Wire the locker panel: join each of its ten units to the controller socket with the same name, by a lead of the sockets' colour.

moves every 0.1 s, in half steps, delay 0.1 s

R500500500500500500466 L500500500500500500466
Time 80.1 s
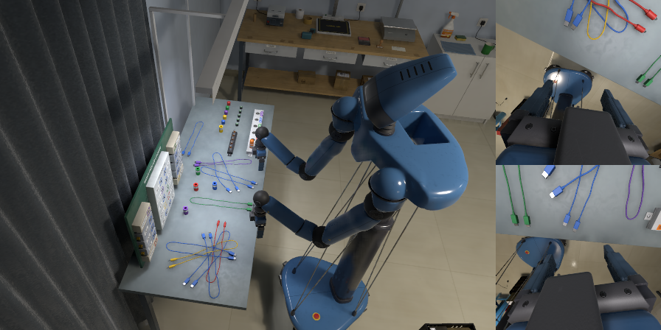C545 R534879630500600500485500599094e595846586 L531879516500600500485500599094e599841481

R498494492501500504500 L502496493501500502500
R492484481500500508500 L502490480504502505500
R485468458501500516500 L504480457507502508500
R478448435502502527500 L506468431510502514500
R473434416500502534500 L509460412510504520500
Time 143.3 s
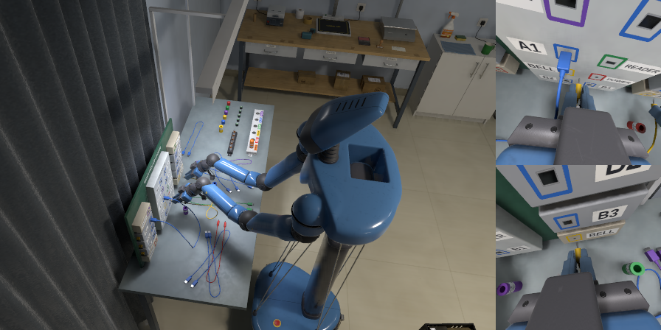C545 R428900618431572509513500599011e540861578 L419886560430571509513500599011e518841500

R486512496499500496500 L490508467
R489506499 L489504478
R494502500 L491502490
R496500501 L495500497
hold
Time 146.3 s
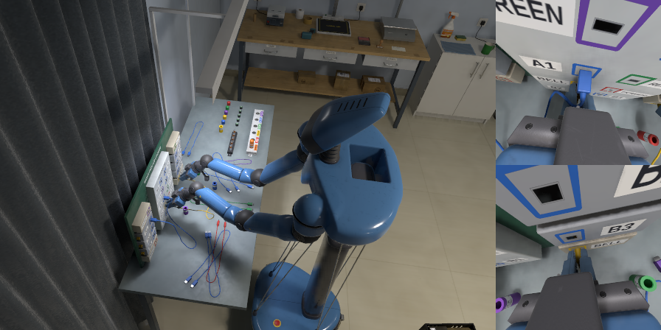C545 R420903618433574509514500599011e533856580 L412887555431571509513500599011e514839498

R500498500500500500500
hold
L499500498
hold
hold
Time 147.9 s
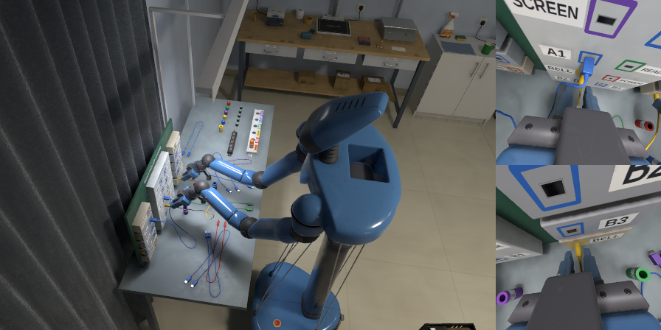C545 R425900617435575511516499599022e537859578 L422882551432573508512501599022e521848493

R581466444499526482500 L562470423500500494500
R576470425499532482500 L560472409502500493500
R567478409497536482500 L559474397502502493500
R557486399497540484500 L555478392502504493500
R550490395500544485500 L550478389502504493500
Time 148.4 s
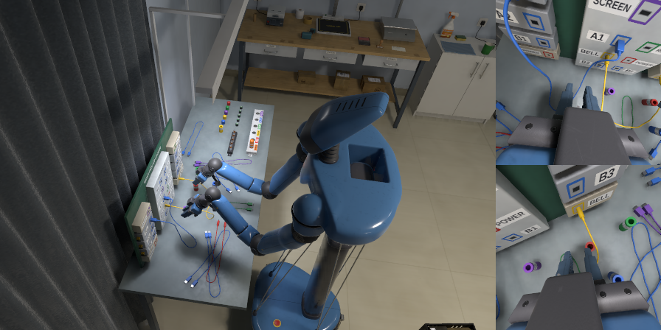C545 R447892598454585526544496590025e548867565 L440873526437577510514499599022e536864475

R543492393502546491500 L546480388503504495500
R538494390505548494500 L543482387503506497500
R536498389508550498500 L541484385504506499500
R534500390511550503500 L538484384502504501500
R532502390512546507500 L536484383501502502500
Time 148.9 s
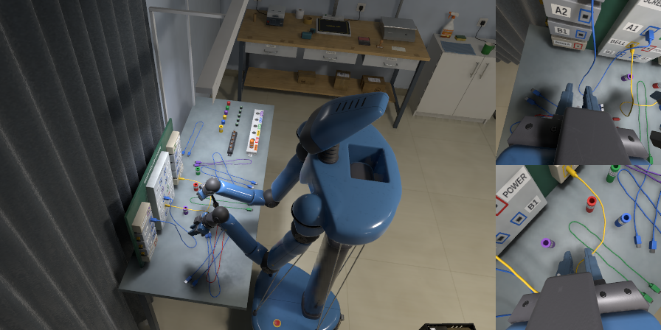C545 R458890569475585546578490562025e547866551 L452868495439578516519495598022e547871460

R529506389514544511500 L535484381501500504500
R525510390515540514500 L533486381499498504500
R522516391513534515500 L533486379498498507500
R521528397511530516500 L531486382498496507500
R520540406510526514500 L528486385496492507500
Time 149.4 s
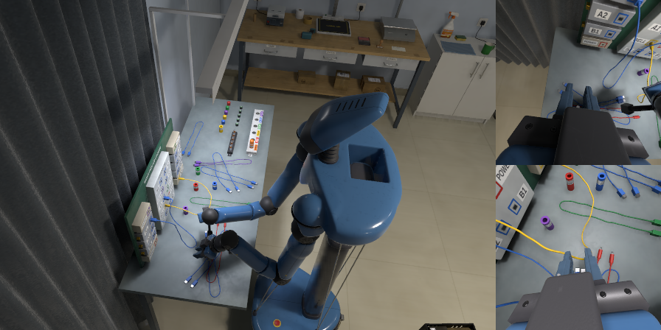C545 R465893538486575564596495527025e542861536 L462863463436575516519495598022e559873451

R516548435507518508500 L523490403494492508500
R512550463504512505500 L516492422496494507500
R508540485501508504500 L512494448497494505500
R503526497501506502500 L507496469497496503500
R501512502 L504498486
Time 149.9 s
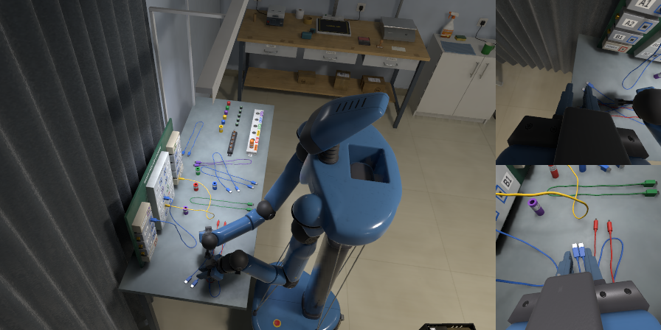C545 R468904525490570570599500514025e540858529 L467861443431571511514499599022e564874450

L501498496
R500500500
hold
R501500502
R498500515500498500500
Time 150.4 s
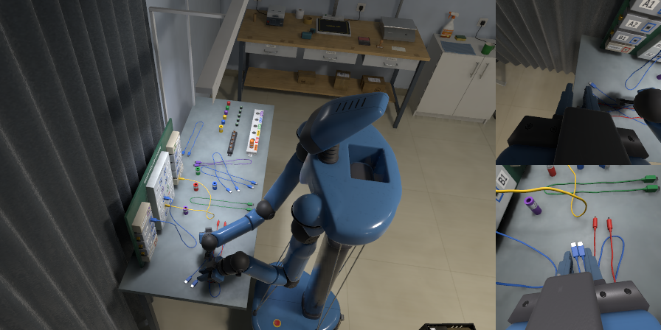C545 R468906526491570570599500513025e539857529 L467861441430571510514500599022e564874450

R497502530
R497508545500496500500
R494514556500496500500
R494524558500496500500
R495532554500496500500
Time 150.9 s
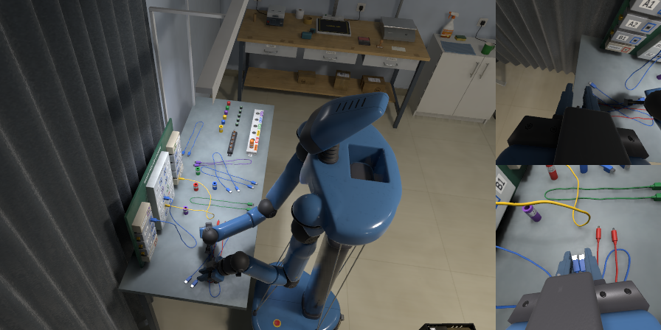C545 R467909538489571570599500516025e543862536 L467861441430571510514500599022e564874450

R497540539
R498542521
R500532508
R500520500
R502508491
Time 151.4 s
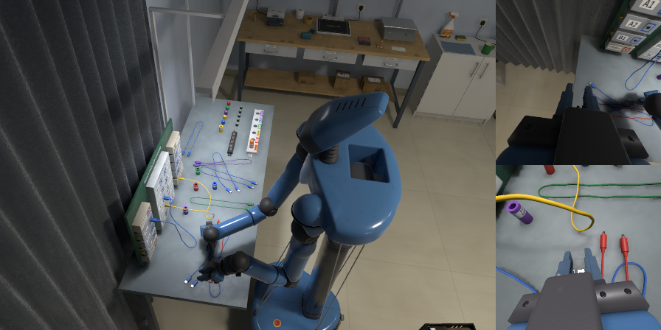C545 R466918544488570570599500517025e544863538 L467861441430571510514500599022e564874450

R504502484
R506500477
R505500474
R505500469
R505500469
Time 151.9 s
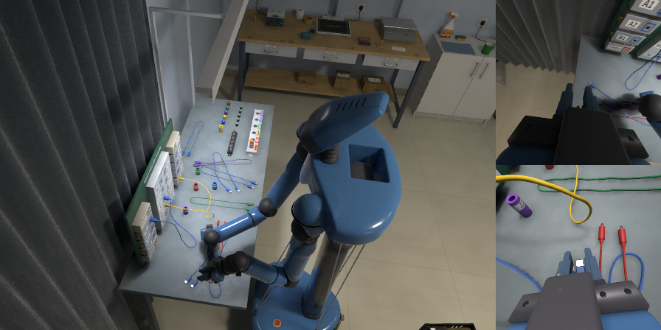C545 R467919538488570570599500517025e542861535 L467861441430571510514500599022e564874450

R506500471
R505502474
R504502480
R502502485
R502502491
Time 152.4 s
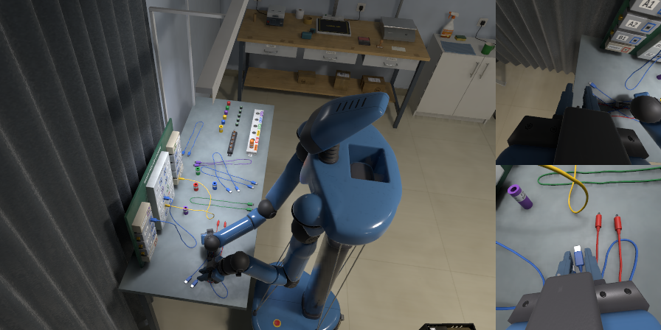C545 R468919532488570570599500517025e542860532 L467861441430571510514500599022e564874450

hold
hold
R500502500498500501475
hold
hold
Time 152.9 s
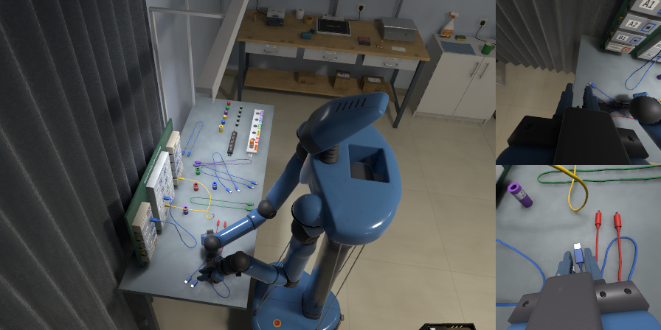C545 R469919531488571570599501517025e541860532 L467861441430571510514500599022e564874450

hold
hold
hold
hold
hold
hold
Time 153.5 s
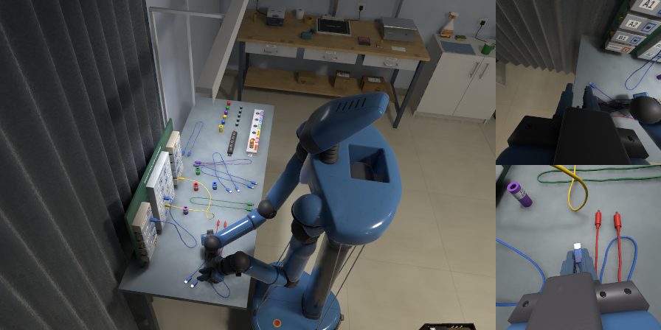C545 R469919531488571570599500517015e542860532 L467861441430571510514500599022e564874450

hold
R498490499499498498500
R496476495499494498500
R497452484496490499500
R498430471491486498500
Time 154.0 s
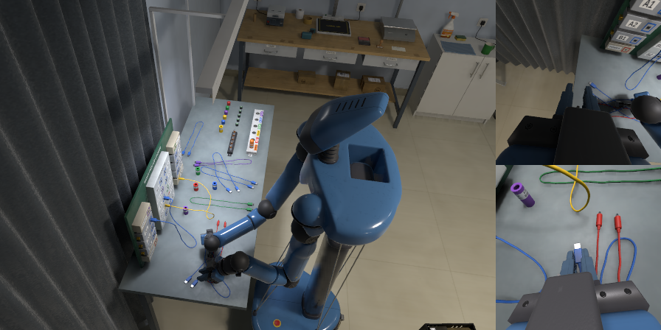C545 R468915530487572568598500520015e543861533 L467861441430571510514500599022e564874450

R499414456487480498500
R503406441482472497500
R504400424477462499500
R507398412473454500500
R509400403469448501500
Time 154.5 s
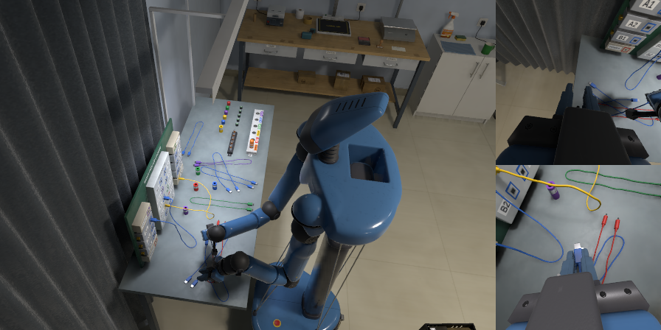C545 R468890514471582549589505545015e548862531 L467861441430571510514500599022e564874450

R511402398469444501500
R513402398470440505500
R517400397469438507500
R518398401469438507500
R521394402471436509500
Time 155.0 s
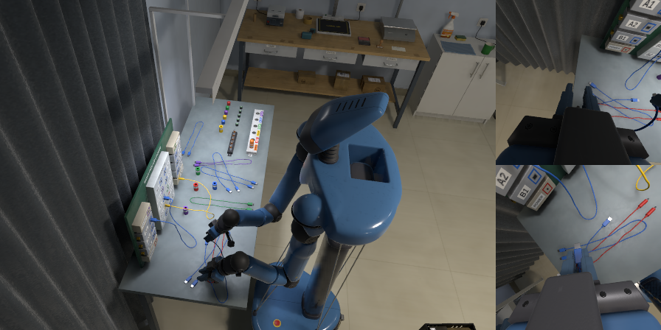C545 R472866489454588507557524579015e547861528 L467861441430571510514500599022e564874450

R522390406474436512500
R525388409475436516500
R527384415474436518500
R528380420475436520500
R531376428474438525500
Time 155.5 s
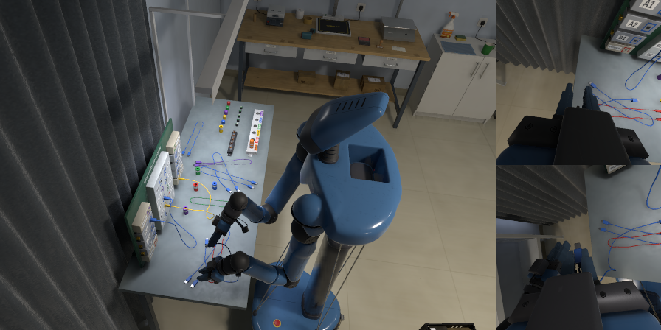C545 R478835464454578457499548588015e540854521 L467861441430571510514500599022e564874450

R535374435475438526500
R537376443476442526500
R536382454476446526500
R536390466476452526500
R532398476480458525500
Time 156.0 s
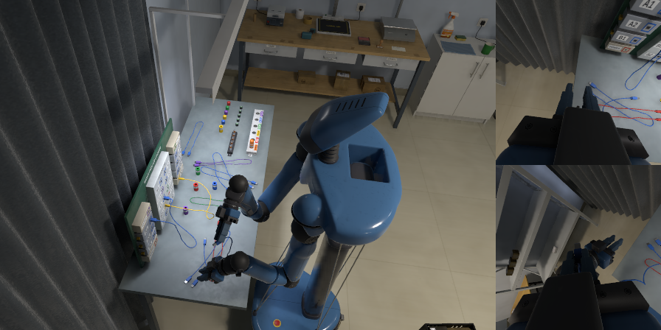C545 R489799446475552418438556555015e528840514 L467861441430571510514500599022e564874450

R528408483482464524500
R526416490484468522500
R525424493483474520500
R522432496484478517500 L500500500500498500509
R519438501486478515500 L506506500508496498500
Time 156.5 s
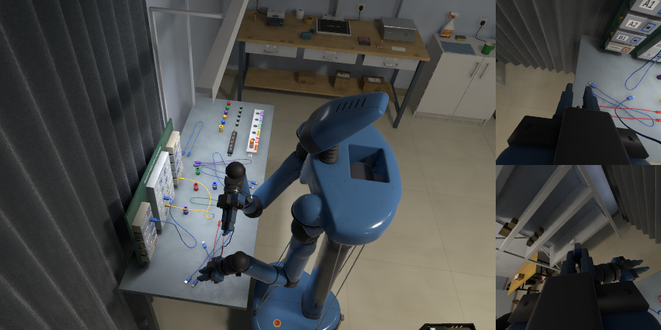C545 R496777443492536407416548526015e521832512 L467861441430571510514500599022e564874450

R518440503488480514500 L513512502517492493500
R516440506488482516500 L526524505531484484500
R515440508486482517500 L538534507543476477500
R514440512486482517500 L544540508552472470500
R513440517486482517500 L547542509555470467500
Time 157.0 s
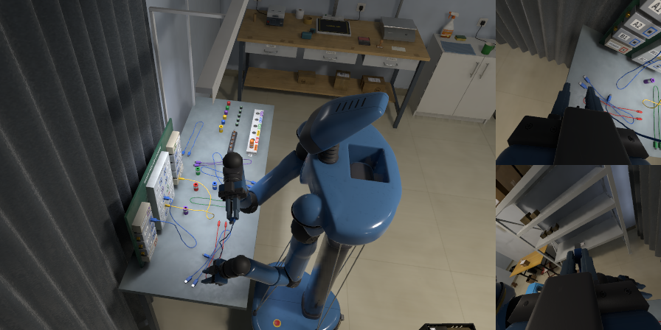C545 R501759444507523403406534502015e514821513 L474867442438576520497472596031e567874451

R513442521486482517500 L547544509554466465500
R509444524486484517500 L547546509554466463500
R505448530486484517500 L543546512551466460500
R500452535487484519500 L539546513550466458500
R494458542489486518500 L531546512550466458500
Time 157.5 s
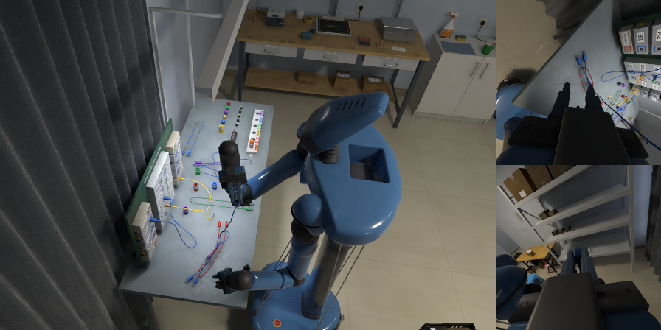C545 R503745450518514403403519485015e509815516 L485878444454579541458441569031e571874453

R487468546490486516500 L524546511550466458500
R483480547491488513500 L516546512548464458500
R480490544493490511500 L514546511546464457500
R481498535496492507500 L521546513545466455500
R485502525499496504500 L528546517544466453500
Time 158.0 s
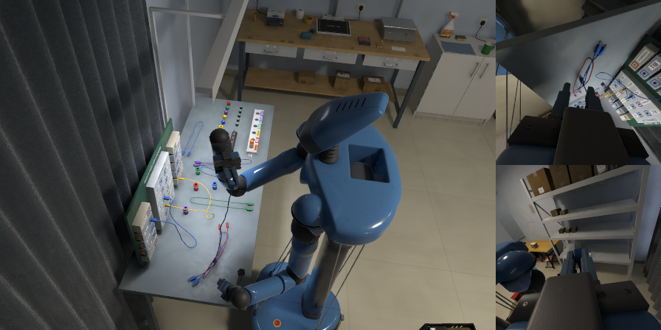C545 R500738462528508404404503472015e502810526 L491891447468570563418446519031e572874454

R492504515499498504500 L534546521542466452500
R496504507 L535542521539468455500
R499508502 L529534519534474461500
R501512502 L521526515528480469500
R500518500 L512518511518486478500
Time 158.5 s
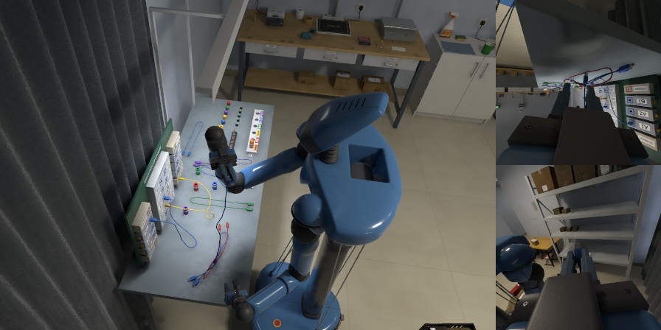C545 R497739466530508405405500470015e501810529 L499903452473555579404486477031e576874457

R500522500 L506510507511492486500
R500516500 L503504503
hold
hold
L500498500500500500500
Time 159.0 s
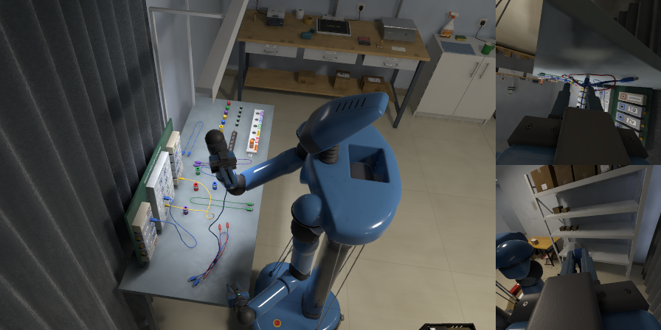C545 R497743466530508405405500470015e502814530 L501906454474550583405500470031e577873458

hold
L500500500
hold
hold
hold
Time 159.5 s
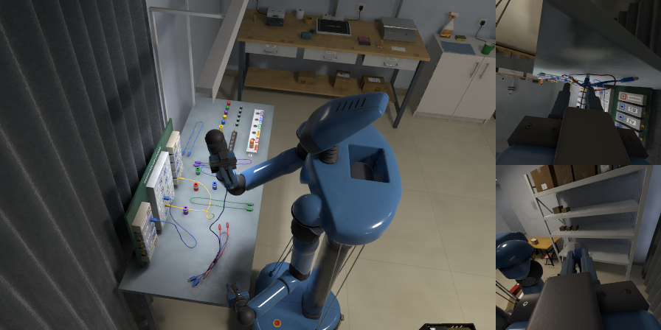C545 R497743466530509405405500470015e502814530 L501905454474550583405500470031e577873458

hold
L499498502496506507514
L495498504493514517500
L489496505488524529500
L486496508483534541500
